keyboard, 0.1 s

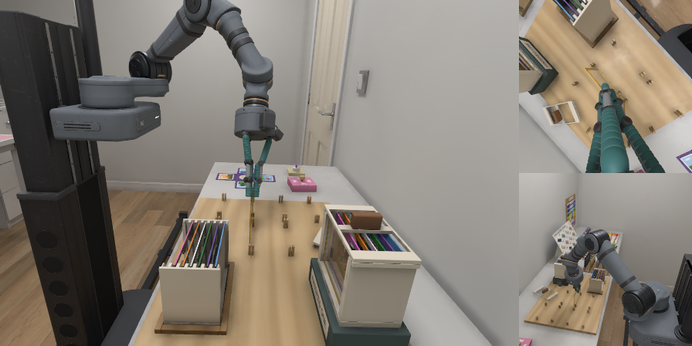R -8 267 624, -1 91 -42, -100 0 3, 6. Base. Camera 398, 1 33 94, 100 -4 0

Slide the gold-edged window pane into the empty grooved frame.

> d1 r4 x6
